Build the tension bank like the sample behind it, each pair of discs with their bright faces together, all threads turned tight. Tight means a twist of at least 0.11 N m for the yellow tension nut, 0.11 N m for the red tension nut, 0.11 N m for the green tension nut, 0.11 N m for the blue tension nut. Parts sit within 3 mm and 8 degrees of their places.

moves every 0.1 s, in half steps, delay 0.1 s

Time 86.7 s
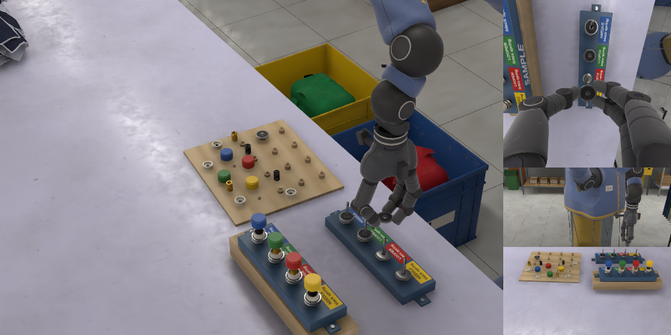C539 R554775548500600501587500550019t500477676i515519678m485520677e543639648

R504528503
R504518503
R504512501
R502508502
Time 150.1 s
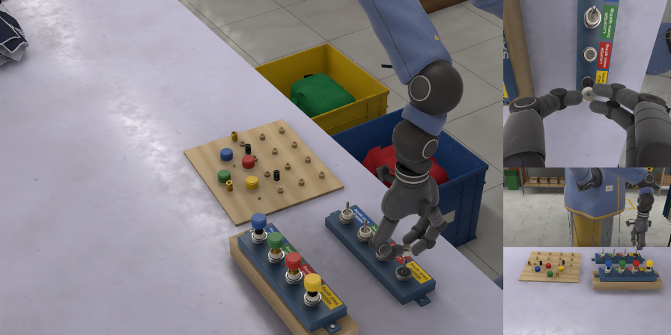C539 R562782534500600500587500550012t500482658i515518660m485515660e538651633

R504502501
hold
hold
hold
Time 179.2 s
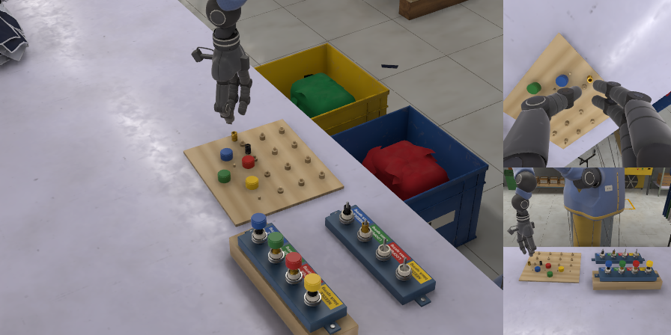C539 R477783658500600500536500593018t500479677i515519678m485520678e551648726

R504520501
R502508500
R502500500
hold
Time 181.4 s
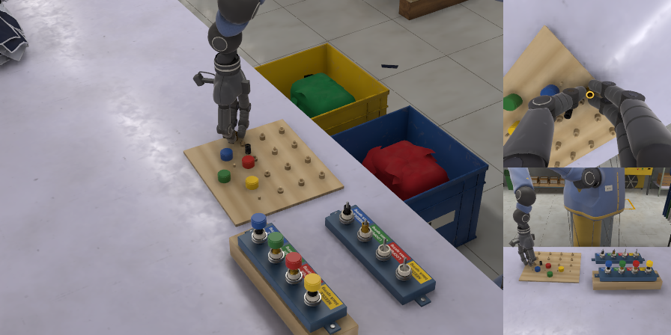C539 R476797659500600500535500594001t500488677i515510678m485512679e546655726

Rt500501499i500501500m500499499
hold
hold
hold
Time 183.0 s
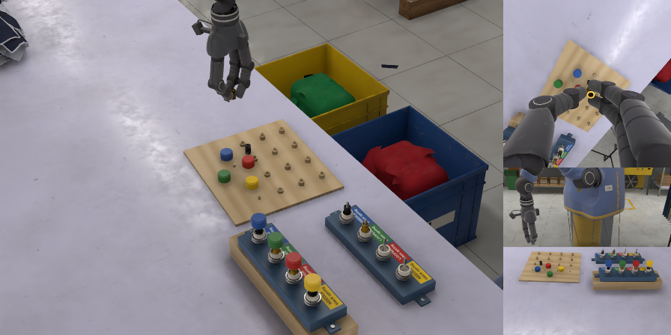C539 R478758643500600500560500580001t500488677i515511678m485513678e553640719

R525492362500520500500
R535498364500520500500
R544496368498520500500
R554494372498522500500
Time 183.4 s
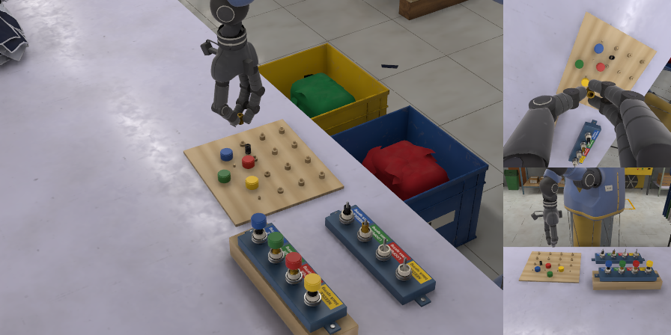C539 R484758614500600501571499570001t500488677i515511678m485513678e545642703

R561494376498522500500
R569494379498520500500
R578494385498518500500
R589496391498518500500
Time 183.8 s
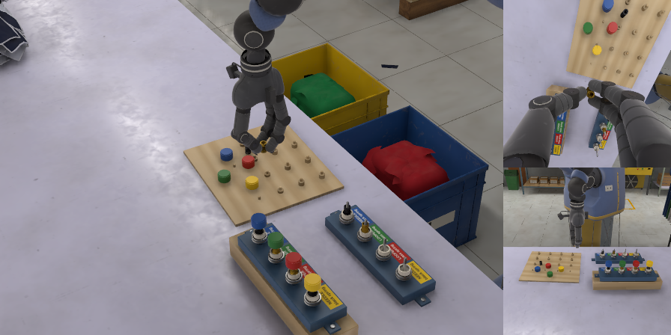C539 R499758588500600501581499559001t500488677i515511678m485513678e542641686

R596496397498516500500
R603494404498514500500
R610494410496512499500
R616494419496508499500
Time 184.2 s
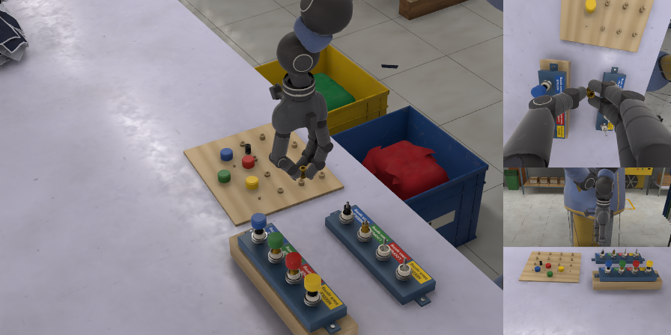C539 R520758567499600501587500550001t500488677i515511678m485513678e542638671

R619496424498506500500
R624502431
R620512438498498498500
R594536455
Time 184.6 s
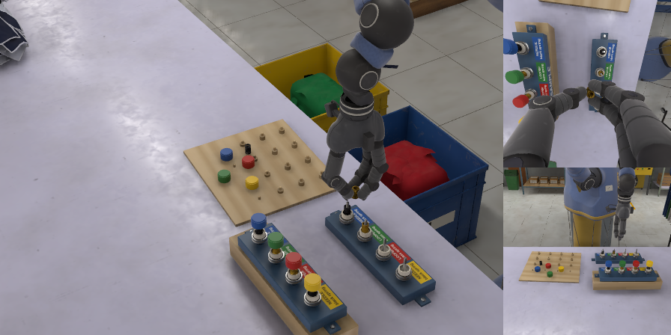C539 R547760550499600501588500548001t500488677i515511678m485513678e546634657

R562560474498496498500
R533564490
R513552496
R504534501
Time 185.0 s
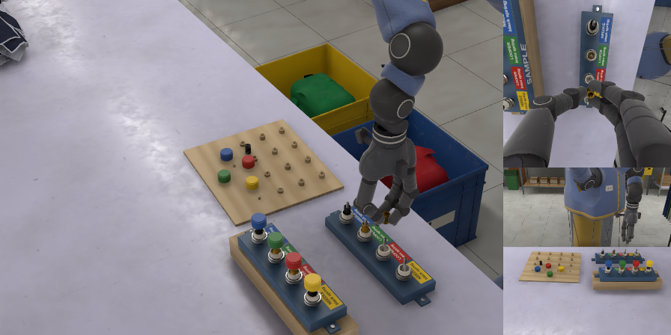C539 R553772548500600501587500549001t500488677i515511678m485513678e544637648

R504520503
R504512503
R504510503
R502508500
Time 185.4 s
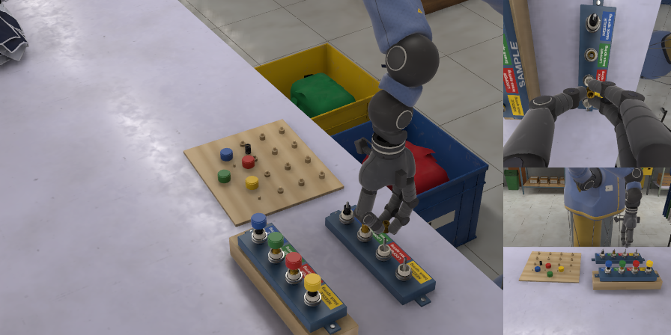C539 R553776548500600500587500549001t500488677i515511678m485513678e543639647

R502504500
R502502500
R504500501
hold
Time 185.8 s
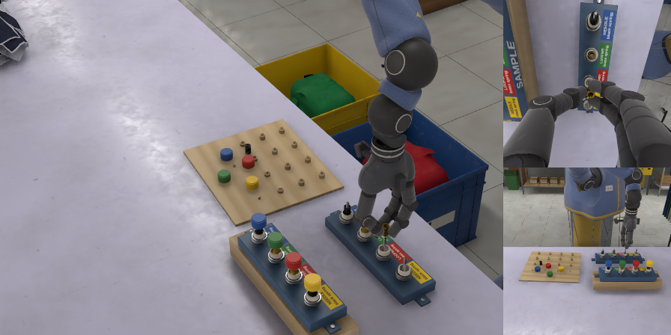C539 R553777548500600500587500549001t500488677i515511678m485513678e542640647

hold
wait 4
R502502500
R502506500
R502510500
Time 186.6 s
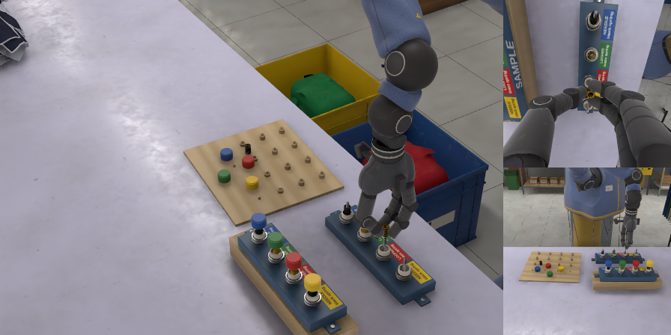C539 R553778548500600500587500549001t500488677i515511678m485513678e542640646

R502512500
R504518501
R504526501
R504528503
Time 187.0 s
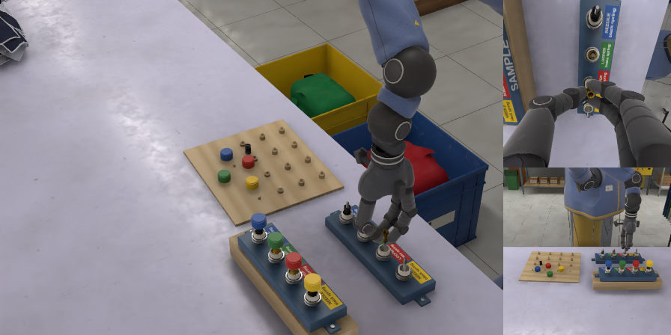C539 R553783547500600500587500549001t500488677i515511678m485513678e541642645

R502526502
R502518502
R504510501
R504502501t500498500i500502500m500501500
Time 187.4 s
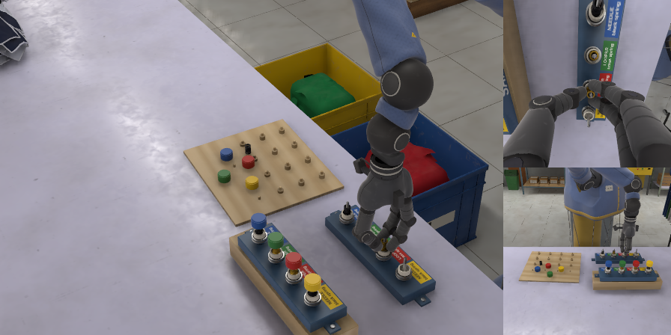C539 R553788548500600500587499549001t500488677i515511678m485513678e540644643

Rt500494500i500505500m500504500
Rt500491500i500508500m500507500
Ri500507500
hold
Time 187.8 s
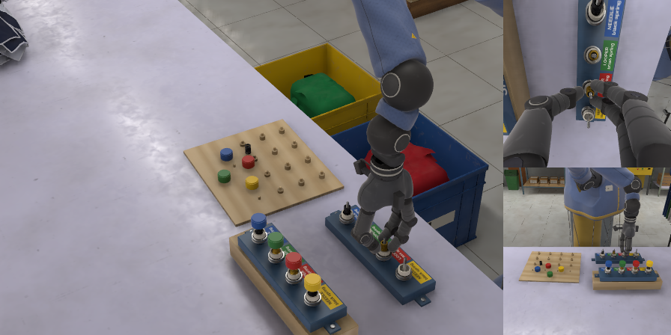C539 R553788548500600500587500549015t500481677i515517678m485518678e540645643

hold
hold
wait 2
R504468501500502500500
R502434500500504500500
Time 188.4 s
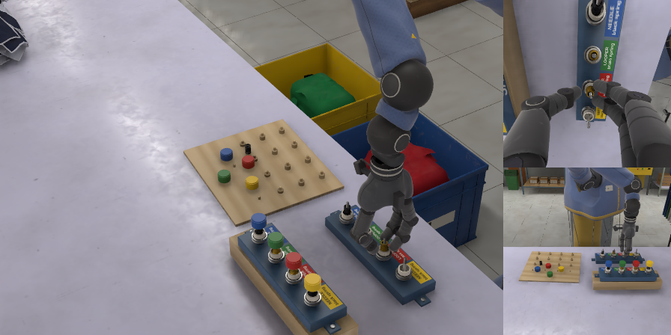C539 R553786548500600500587499549018t500479677i515519678m485519678e540644644

R499400504500510500500
R490386508500520502500
R459390520500542500500e507480556
R426408536502566500500e493500564
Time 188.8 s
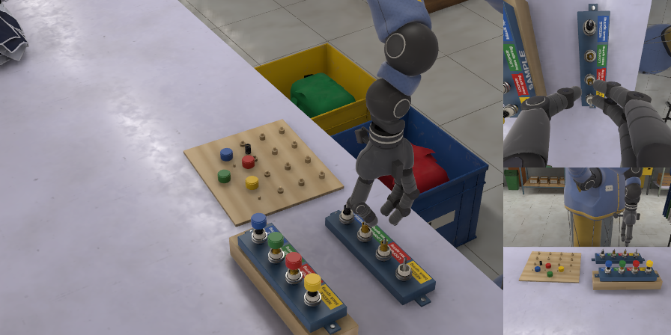C539 R549764549500600499594500534018t500479677i515520678m485520678e544636654

R398448553502582498500
R383482565502592500500
R379500578502598500500
R385502587504602501500e477536567
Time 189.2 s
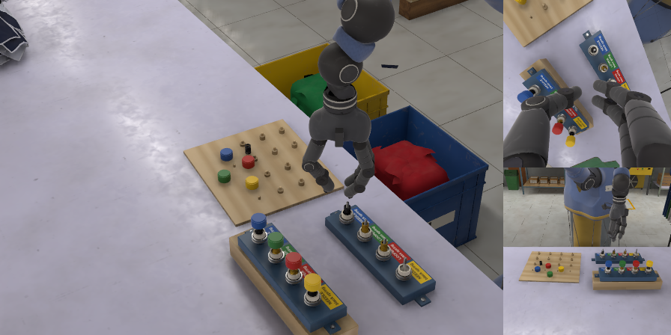C539 R525758562501600499596499471018t500479677i515520678m485520678e538643670

R395500596504606501500e488524569
R404500603504608501500e503506568
R412500613504608503500e513496570
R421500621504608503500e518494573
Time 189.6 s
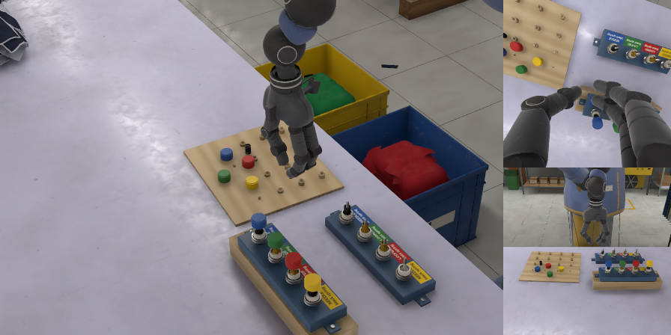C539 R504758583501600499549499413018t500479677i515520678m485520678e539645686

R434500628504606501500e526486574
R443500633504604501500e537472571
R457500636504598501500e551456561
R469500637504594501500e554456558
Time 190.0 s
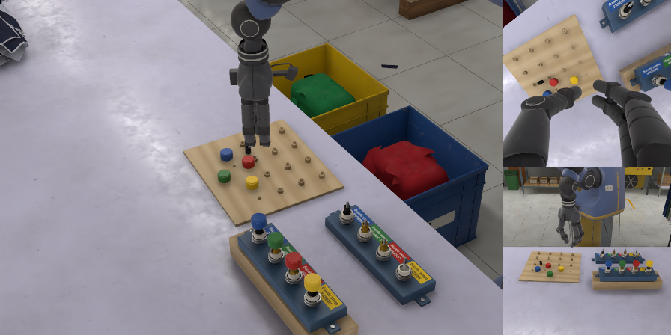C539 R491758610501600499477500403018t500479677i515520678m485520678e547640703

R481498635502588500500e548472565
R489498630502580500500e535500580
R495530617502572500500e511532580
R497570597504564501500
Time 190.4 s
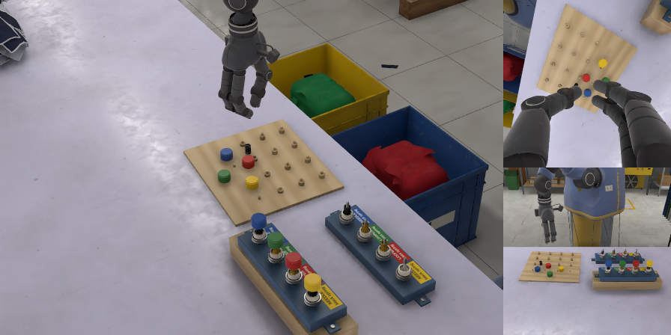C539 R488760637500600499426499433018t500479677i515520678m485520678e555638720

R499600565504552501500
R502606531502538500500
R504588509502522500500
R506562501
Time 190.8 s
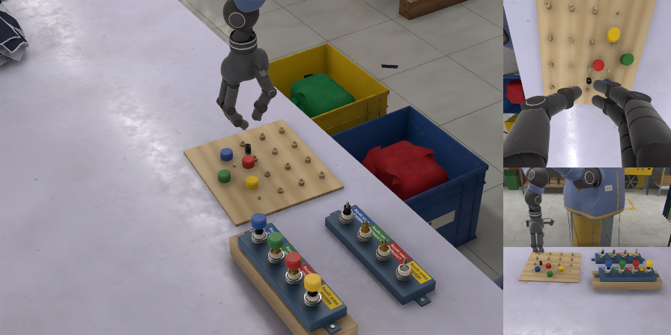C539 R487781646500600499409500458018t500479677i515520678m485520678e549651728

R506538501
R504524501
R502512500500498500500
hold
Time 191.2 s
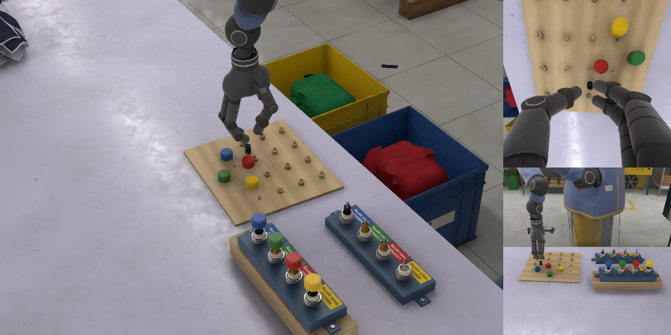C539 R487787647500600500409500458018t500479677i515520678m485520678e547655727

hold
hold
R502512502e491510492
R498528502e485518491
R498536502
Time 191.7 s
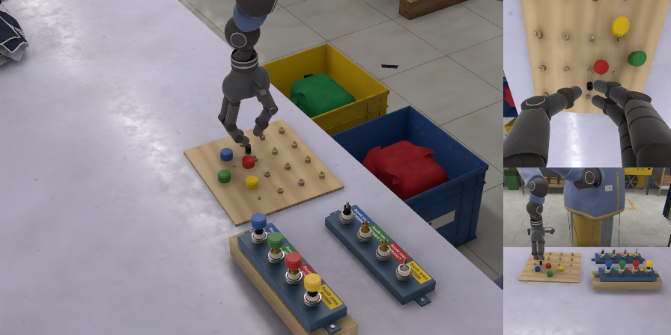C539 R487790647500600500410501457018t500479677i515520678m485520678e546656726

R500530500m500499500
R502522502t500501500i500499500
R504514501t500503500i500497500m500498500
Rt500501500i500499500
